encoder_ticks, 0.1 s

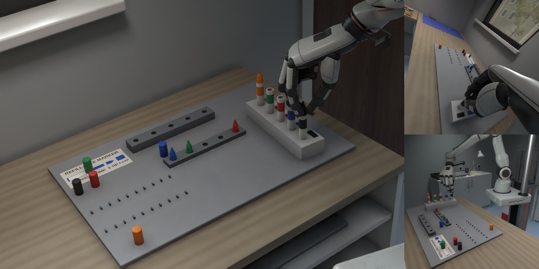R joints 13 12 113 -108 -71 93, 556 54 136, 0 14 -99, 42 90 13, 4, tips 21 54 176, 34 79 178, 9 79 178, -14 60 80, -31 60 72. Torso joints 509. Base. Camera -476 557 858, 80 -20 -56, -30 -95 -9
2201,2181,3334,822,1235,3106,4,21,54,176,34,79,178,9,79,178,-14,60,80,-31,60,72,509,0,0,2048

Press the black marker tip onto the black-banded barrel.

2201,2181,3333,821,1233,3110,8,21,52,176,34,81,178,9,82,178,-14,60,80,-31,60,72,509,0,0,2048
